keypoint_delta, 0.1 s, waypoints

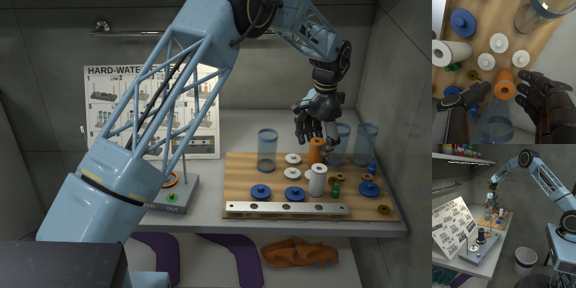R 281 687 963, 1 100 0, -35 0 94, 54, tips 0 -40 176, 30 37 178, 0 38 178, -30 37 178. Base. Camera 780, -2 58 82, 100 3 0

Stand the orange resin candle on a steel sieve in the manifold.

R501501500493500515503499487t500509500i500494500m500491500r500494500 B500500500
